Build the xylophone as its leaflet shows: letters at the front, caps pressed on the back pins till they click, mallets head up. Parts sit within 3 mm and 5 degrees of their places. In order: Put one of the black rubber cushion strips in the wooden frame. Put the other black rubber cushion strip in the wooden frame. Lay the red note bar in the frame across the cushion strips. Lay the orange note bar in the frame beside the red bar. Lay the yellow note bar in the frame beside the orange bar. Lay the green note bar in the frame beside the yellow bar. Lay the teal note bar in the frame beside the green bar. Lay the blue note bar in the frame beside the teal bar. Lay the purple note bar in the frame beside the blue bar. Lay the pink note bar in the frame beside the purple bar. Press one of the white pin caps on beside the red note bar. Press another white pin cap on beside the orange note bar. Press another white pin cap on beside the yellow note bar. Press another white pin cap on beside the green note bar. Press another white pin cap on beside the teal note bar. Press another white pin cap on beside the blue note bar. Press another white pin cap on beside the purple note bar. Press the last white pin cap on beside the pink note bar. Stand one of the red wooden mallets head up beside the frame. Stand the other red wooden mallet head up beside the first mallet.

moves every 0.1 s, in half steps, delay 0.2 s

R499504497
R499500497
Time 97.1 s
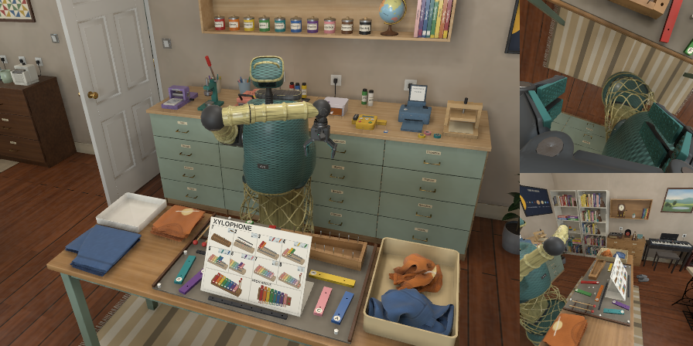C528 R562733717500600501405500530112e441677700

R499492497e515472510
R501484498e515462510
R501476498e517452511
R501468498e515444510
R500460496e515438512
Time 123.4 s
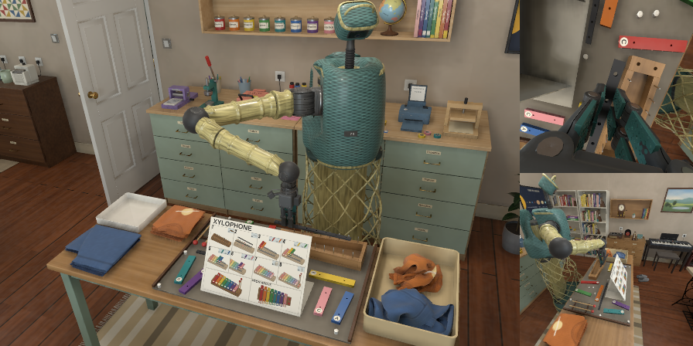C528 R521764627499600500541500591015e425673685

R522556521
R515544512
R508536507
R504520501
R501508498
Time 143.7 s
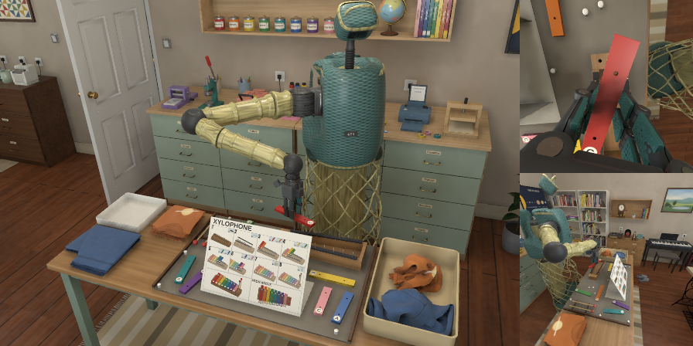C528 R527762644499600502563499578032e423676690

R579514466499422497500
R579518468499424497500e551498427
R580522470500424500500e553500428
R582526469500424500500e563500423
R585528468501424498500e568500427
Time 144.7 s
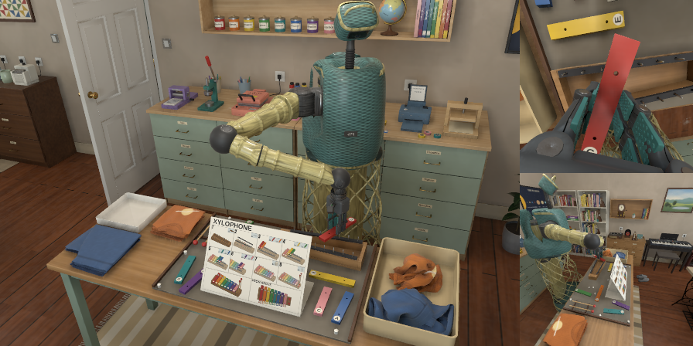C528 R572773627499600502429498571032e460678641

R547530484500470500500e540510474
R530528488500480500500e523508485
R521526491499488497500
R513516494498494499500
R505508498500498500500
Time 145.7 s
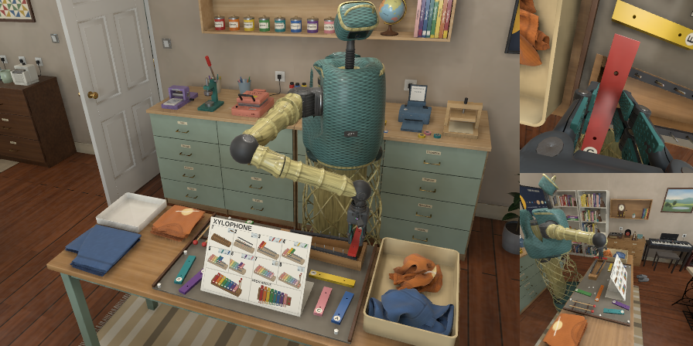C528 R589783621500600501407499536032e479683629

R497512492499500497500
R498514495
R499514497
R501514498
R503514499
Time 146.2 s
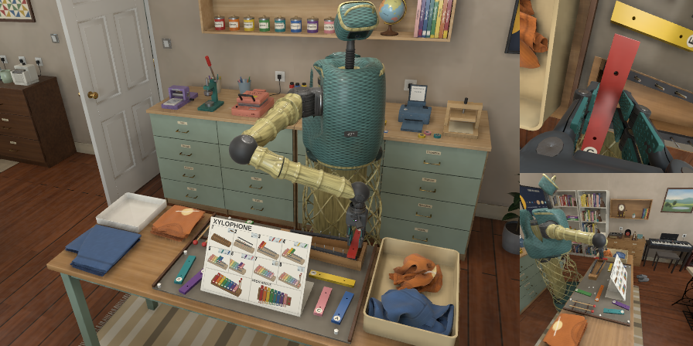C528 R588785621501600501407501537032e477684629

R501514498
R501514498
R501514496
R501514496
R501514498
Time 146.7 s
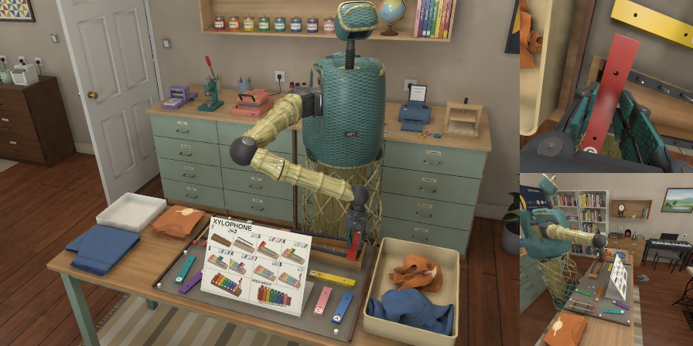C528 R588788621501600500407501537032e478685629

R501514498
R501512498500500500510
R501508498502500501509
hold
hold
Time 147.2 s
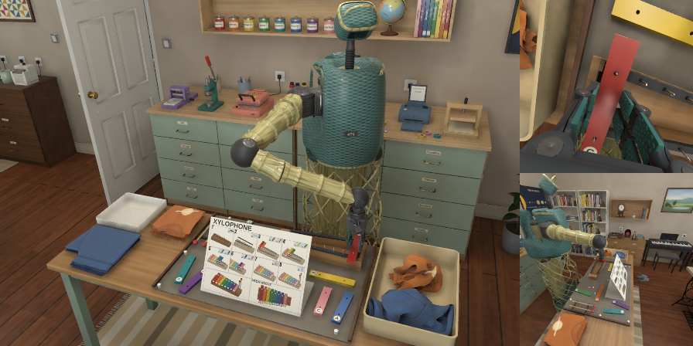C528 R588791621501600500407501536037e479687629

hold
hold
R501486498e490486505
R496466499500502500518e482472508
R479452499500508500500e466458517
R458446503500512500500e448454530
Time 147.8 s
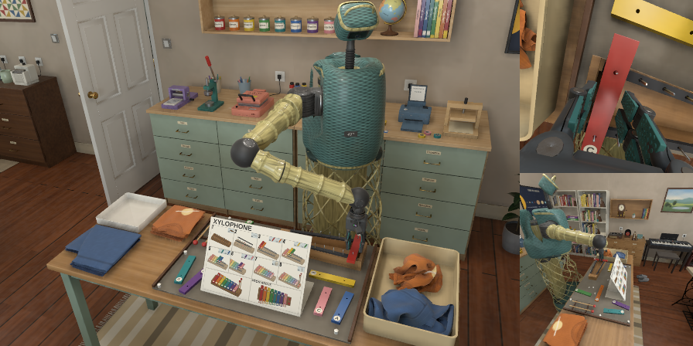C528 R588790621501600501407500537041e478687629

R427444506500520500500
R404446511500530500500e399454569
R391448512502536501500
R386454512502538501500e395464597
R386468512502542501500e395478608
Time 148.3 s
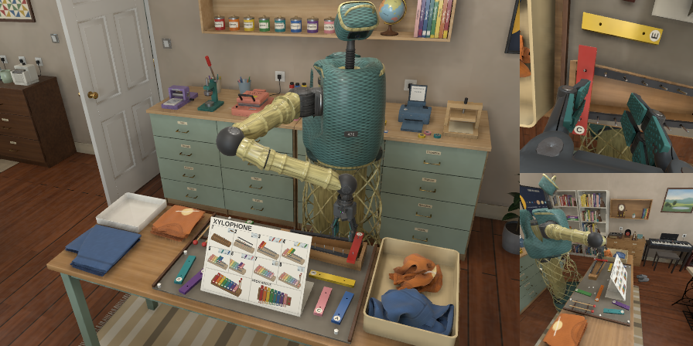C528 R573774623501600500414501551059e462677640

R382482511501546503500e399482614
R380502512501548503500e408492617
R382520513502548501500e415500622
R386536512502548501500e427512620
R387538511501550503500e432516622
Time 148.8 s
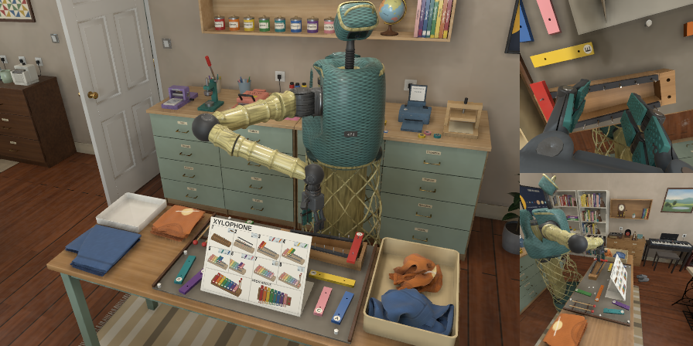C528 R541766627501600500442500581059e436673667

R386542512501550503500
R386544512501548503500
R388546513501546503500
R389548511499546502500
R389548511499544502500
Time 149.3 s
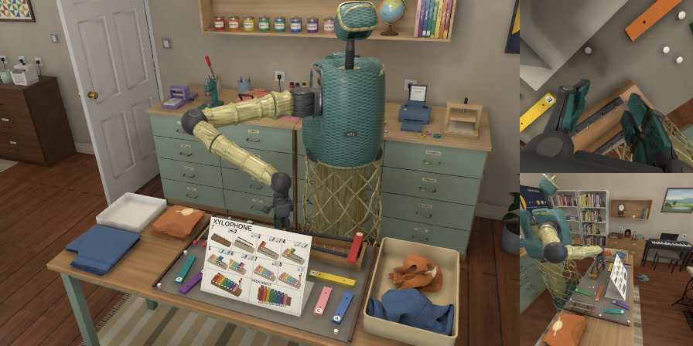C528 R510776631500600501485499599059e421677695

R388548513500540500500
R391550510500536500500
R400550509501530503500
R422542507501522503500
R445536505499514502500
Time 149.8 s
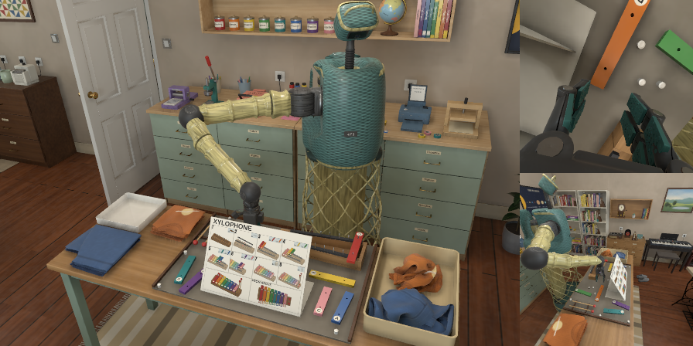C528 R479789635501600501525499597059e415680716

R464532504499508502500
R476526502500506500500
R488516498500504500500
hold
hold
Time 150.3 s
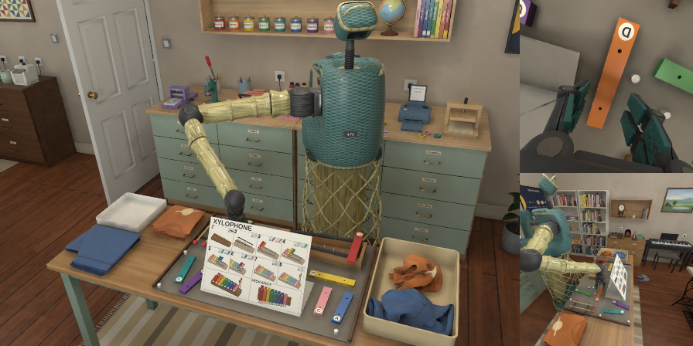C528 R464798637500600501538499592059e414681722

hold
hold
R501518498500500500492
R501534498
R501538498
R501534498e496506528
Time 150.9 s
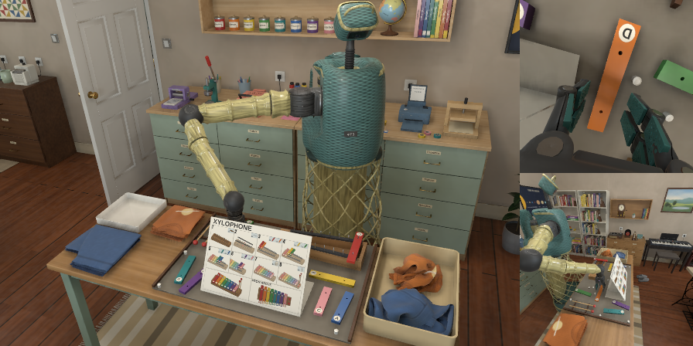C528 R464800637500600501539499592058e414681721

R498520499499500502500e495508535
hold
hold
R503502499500500500460
R501504496500500500460
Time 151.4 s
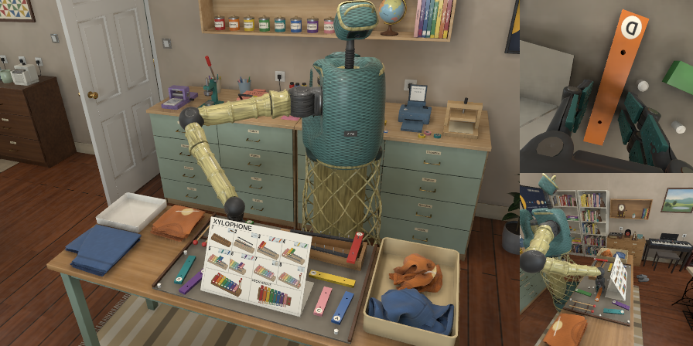C528 R464806637499600501539500592051e414683719

R501504498500500500460
R501504498500500500467
hold
hold
R501488498
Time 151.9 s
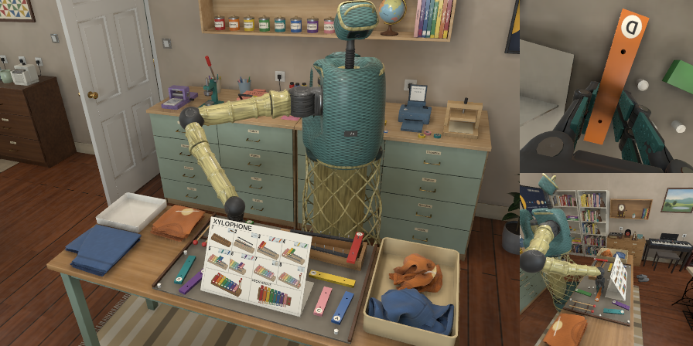C528 R464806637499600500539500592032e414683719

R503470497
R519452494502506501500
R544442491502514501500
R577442484502524501500
R602442479500532500500
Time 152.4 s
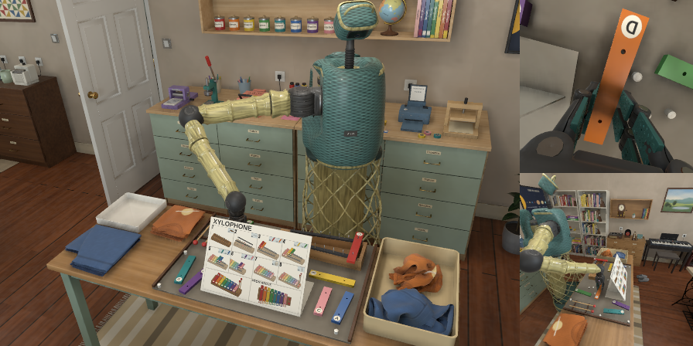C528 R467798637499600501542500591032e414682721

R614446477500538500500
R616450476501542498500
R617452478501546498500
R615452478500550500500e515492450
R611456478501552498500e518492447
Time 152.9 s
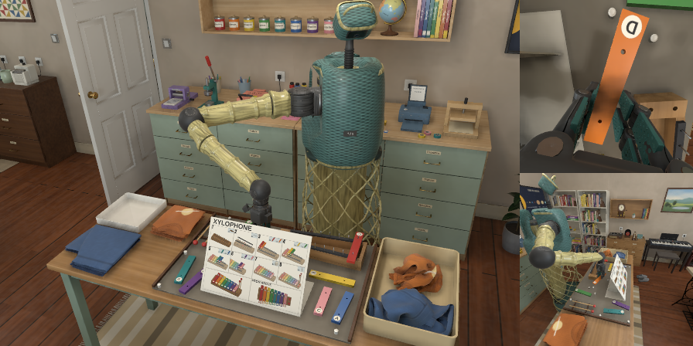C528 R495782631499600501570500571032e417679707

R611458478499552497500e526490437
R611464478499552497500e533488429
R616476482501552498500e542496422
R621492486500552500500
R623508487500552500500
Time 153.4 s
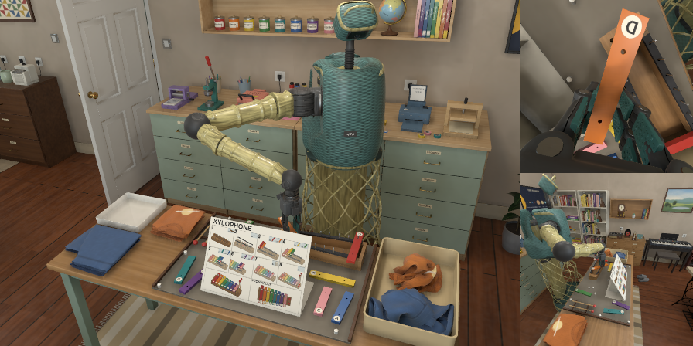C528 R526770626500600500596500529032e427678682

R622520489499548497500
R619528490499546497500e567524419
R617534491501542498500e575534421
R611538491501534498500e576534428
R586536492498524499500
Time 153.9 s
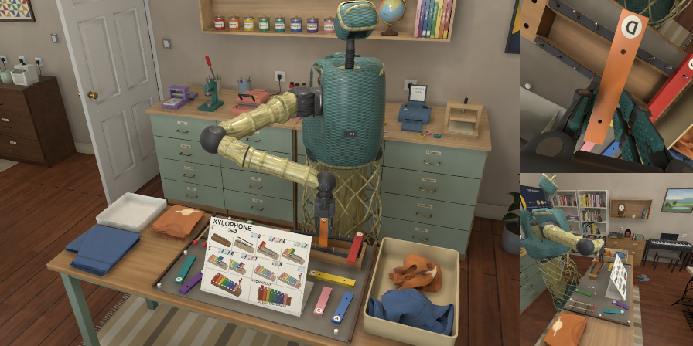C528 R559774623500600501598501483032e447682654

R560532495498516499500
R537530497499512497500
R525528497501508498500
R512518496
hold
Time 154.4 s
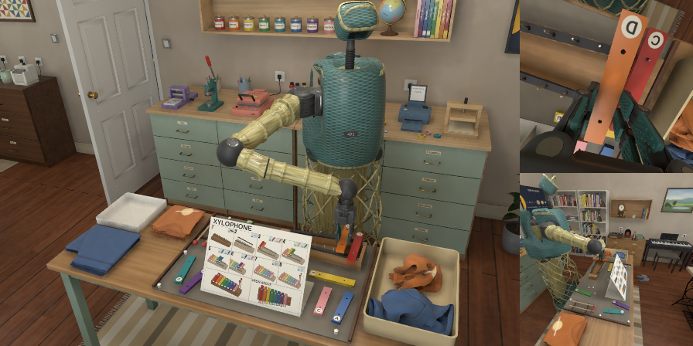C528 R577782622500600501593500464032e464691639

hold
hold
hold
hold
R501506498
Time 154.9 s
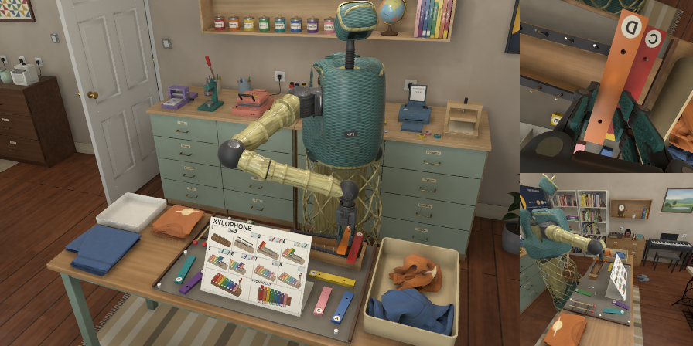C528 R578783622500600501593500464032e465692638

R500510500502500501500
R500514500
R501514498
R501514496
R501514498
